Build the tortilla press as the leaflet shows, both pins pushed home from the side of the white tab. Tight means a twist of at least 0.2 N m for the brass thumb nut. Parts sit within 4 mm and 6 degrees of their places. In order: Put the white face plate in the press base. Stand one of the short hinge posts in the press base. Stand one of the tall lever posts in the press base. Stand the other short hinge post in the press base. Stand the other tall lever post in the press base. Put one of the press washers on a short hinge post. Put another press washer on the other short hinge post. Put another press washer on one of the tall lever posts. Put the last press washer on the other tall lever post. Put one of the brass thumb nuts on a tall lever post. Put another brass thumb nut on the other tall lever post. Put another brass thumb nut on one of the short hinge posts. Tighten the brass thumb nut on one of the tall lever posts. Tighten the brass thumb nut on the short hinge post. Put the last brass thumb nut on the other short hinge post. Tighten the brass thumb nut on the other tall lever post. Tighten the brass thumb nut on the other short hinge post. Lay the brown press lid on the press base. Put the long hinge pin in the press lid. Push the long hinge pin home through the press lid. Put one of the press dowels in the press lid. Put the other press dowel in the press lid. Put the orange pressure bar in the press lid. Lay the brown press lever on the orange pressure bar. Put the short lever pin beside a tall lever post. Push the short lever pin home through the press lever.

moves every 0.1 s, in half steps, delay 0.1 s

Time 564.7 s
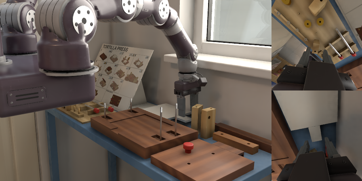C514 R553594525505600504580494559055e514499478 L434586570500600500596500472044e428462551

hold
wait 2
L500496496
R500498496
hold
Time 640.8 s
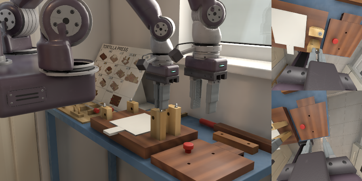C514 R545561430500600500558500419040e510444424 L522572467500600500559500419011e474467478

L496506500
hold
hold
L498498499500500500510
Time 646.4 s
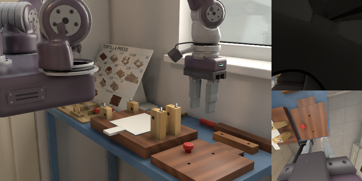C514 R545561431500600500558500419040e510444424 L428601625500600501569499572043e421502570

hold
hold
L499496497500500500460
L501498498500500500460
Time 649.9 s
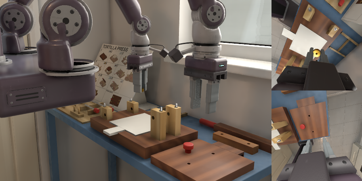C514 R545561430500600500558500419040e510444424 L512568508500600501552499585024e467458501

L571472397499494497500
L571472399499494497500
L569474402
L561480414498496499500
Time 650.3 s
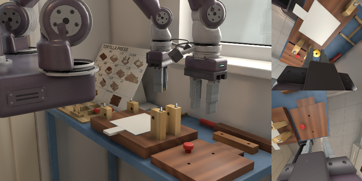C514 R545561430500600500558500419040e510444424 L527562486500600500549500587024e473462489

L551486427
L532502455499498497500
L512516481499498497500
L502514494
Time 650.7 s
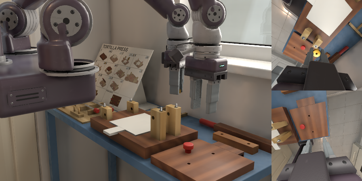C514 R545561430500600500558500419040e510444424 L535563476500600500547500588024e477468484

hold
hold
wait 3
L497498503
hold
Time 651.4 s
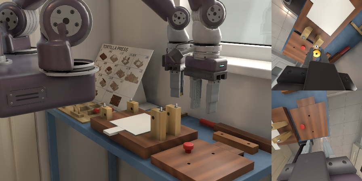C514 R545561430500600500558500419040e510444424 L535564475501600500547500588024e477469484

hold
hold
L496508500
L494518500
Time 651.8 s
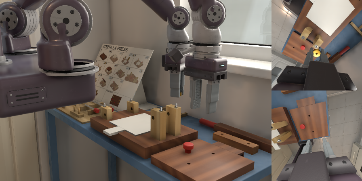C514 R545561430500600500558500419040e510444424 L535565476501600500547500588024e477469484

L494520500
L494518498
L496514499
L496510500
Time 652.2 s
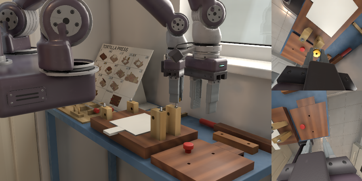C514 R545561430500600500558500419040e510444424 L535569475501600500547500588024e478471483

L496508500
L497508501
hold
hold
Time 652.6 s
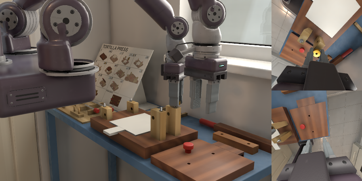C514 R545561430500600500558500419040e510444424 L534571475501600500547500588024e479472483

hold
L497498501500500500512
hold
hold
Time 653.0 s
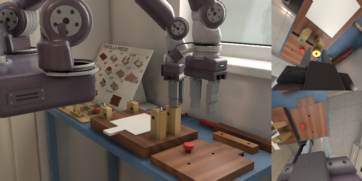C514 R545561430500600500558500419040e510444424 L535571475500600500547500588036e479472483

hold
L496490499
L496476500
L491468507
L480468520500496500500
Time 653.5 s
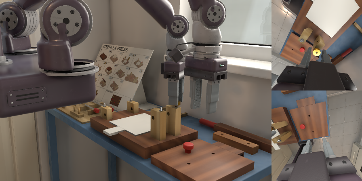C514 R545561430500600500558500419040e510444424 L534568476501600500547500588036e478469484

L463480541500488500500
L441498565500482500500
L425512585500478500500
L417516595499474502500
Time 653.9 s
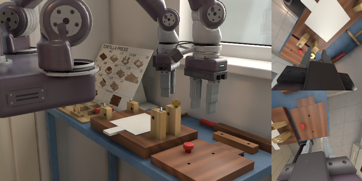C514 R545561430500600500558500419040e510444424 L525566487501600500537500593036e471461491

L414516596501474503500
L414516596502474501500
L412518597502474501503
L412518597502474501500
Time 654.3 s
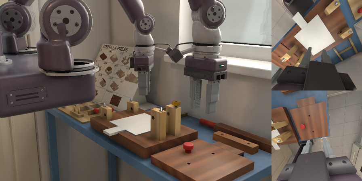C514 R545561430500600500558500419040e510444424 L506570508501600500518500598037e464456503

L414518596502474501500
L414518598501474503500
L414518598501474503500
L414518598502474501500
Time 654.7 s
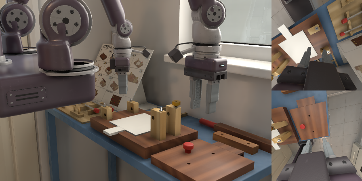C514 R545561431500600500558500419040e510444424 L487574529501600499498501600039e456456517

L414516596502474501500
L414516598502474501500
L414518598502474501500
L413520600501474503500
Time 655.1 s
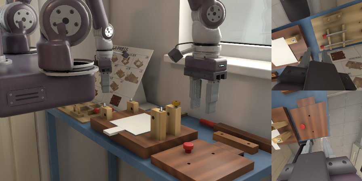C514 R545561431500600500558500419040e510444424 L469578550501600499478501598039e446458532

L413520600503474503500
L414518598504474501500
L414516596502474501503
L414516598501474503500
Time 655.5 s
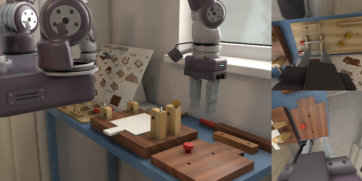C514 R545561431500600500558500419040e510444424 L450582571501600499459501591040e434463546

L414518598503474503500
L414518598504472501500
L413518600504472501500
L414518598501474503500
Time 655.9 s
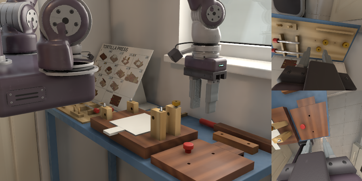C514 R545561431500600500558500419040e510444424 L431586593501600499442501581042e422472558

L418520591501476503500
L432522577504480501500
L452524552504486501500
L476528525
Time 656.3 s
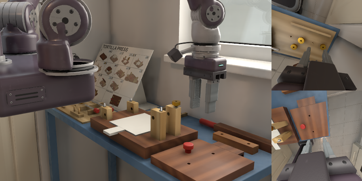C514 R545561431500600500558500419040e510444424 L415591611501600499429501570042e412484565

L493522508
L499510502502498501500
hold
R499500497
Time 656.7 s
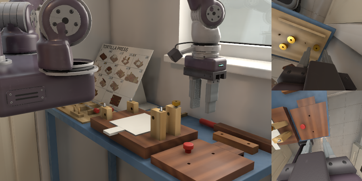C514 R545561431500600500558500419040e510444424 L414595613501600500427501569042e412487566

hold
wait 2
L501498496
hold
hold
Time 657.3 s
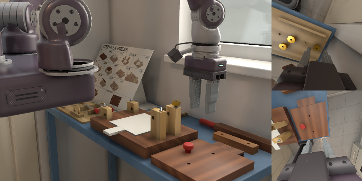C514 R545561431500600500558500419040e511444424 L414595613501600500427500569042e412487566

hold
L498512495
L498526495499500502500
L498532495
L500530496
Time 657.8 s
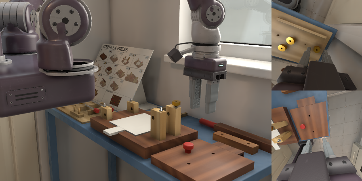C514 R545561431500600500558500419040e511444424 L414599612500600500427500569042e412491567

L499518497
hold
hold
L499496497502500501460
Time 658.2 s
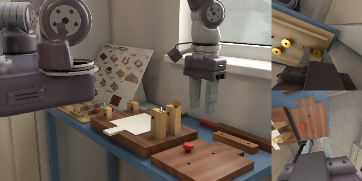C514 R545561431500600500558500419040e511444424 L413603612500600500427500569042e412493568

L499498497502500501460
L499498497500502500472
hold
L501498498
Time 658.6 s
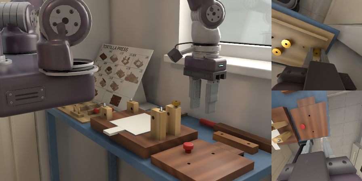C514 R545561431500600500558500419040e511444424 L413603612499600500428500569026e412493567

hold
hold
L501484498
L503470493
L520468471500506500500
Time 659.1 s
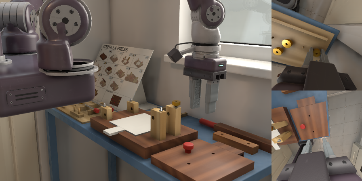C514 R545561431500600500558500419040e511444424 L414601612499600500428499569026e413490567

L538470446500514500500
L554470424500520500500
L566472410498524499500
L573472399498526499500
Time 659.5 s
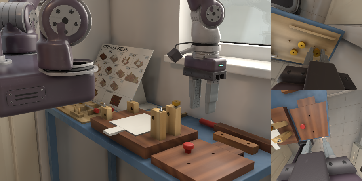C514 R545561431500600500558500419040e511444424 L423595599499600501437498577026e420478560

L573472397499528497500
L571472399497528497500
L571472399496526499500
L573472397498526499500
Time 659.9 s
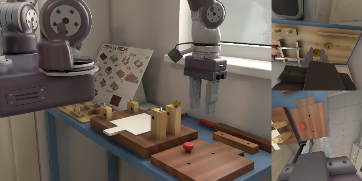C514 R545561431500600500558500419040e511444424 L437590580500600501452499587026e429469552

L575472398498528499500
L573474397498528499500
L573472399498528499500
L573472399496528499500
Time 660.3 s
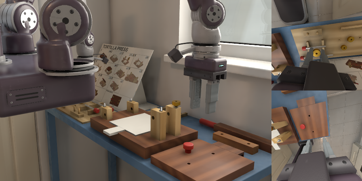C514 R545561431500600500558500419040e511444424 L456583556499600502473498596026e444460534

L573474399496526499500
L573474399497526497500
L572472401497528497500
L572472401498528499500
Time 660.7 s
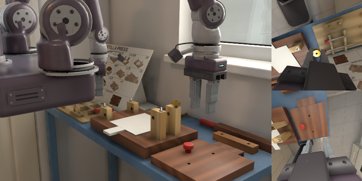C514 R545561431500600500558500419040e511444424 L472578534500600502493498600026e453455518

L574474400498526499500
L575472398496528499500
L573472397496528499500
L574472400498526499500
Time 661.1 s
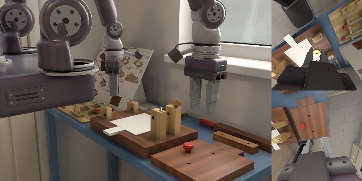C514 R545561431500600500558500419040e511444424 L488572512500600502514498599026e458453502

L574472400498526499500
L572474401496528499500
L575472398496528499500
L573472399498526499500
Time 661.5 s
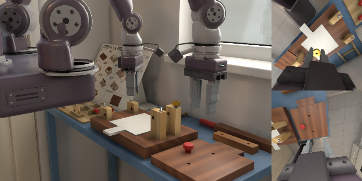C514 R545561430500600500558500419040e511444424 L505566490500600501534499594026e463454490

L572474401498526499500
L562478415498524499500
L552486430499520497500
L532504456499512497500
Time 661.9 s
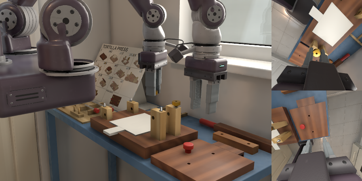C514 R545561430500600500558500419040e510444424 L519561471500600501551499586026e469459480

L513518482
L504512495
L498502499498500499500
hold
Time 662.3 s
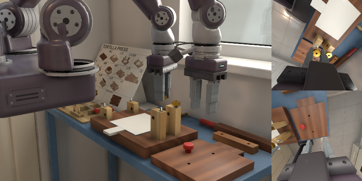C514 R545561431500600500558500419040e510444424 L523564466500600501554499584026e471462478

hold
hold
hold
L497500503
hold
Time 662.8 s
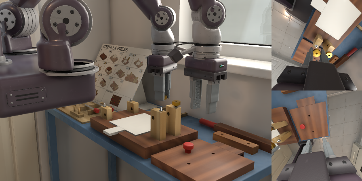C514 R545561430500600500558500419040e511444424 L523564467500600500554500584026e471462479

hold
hold
L494506500
L492516499
L492520499500502500500
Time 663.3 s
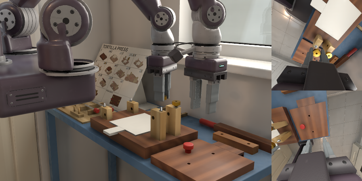C514 R545561430500600500558500419040e510444424 L522565467500600500554500584026e471463478

L494520500
L496514500
L496510499
L498508499
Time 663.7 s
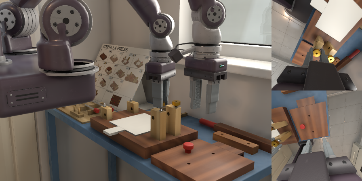C514 R545561430500600500558500419040e510444424 L522569466500600500555500583026e472465478

L496508500
L496504500
hold
hold
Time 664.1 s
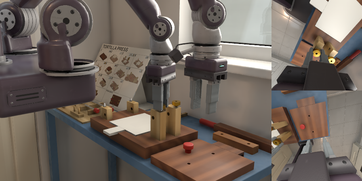C514 R545561431500600500558500419040e510444424 L522571466500600500555499583025e473466478

L496500500500500500511
hold
hold
hold
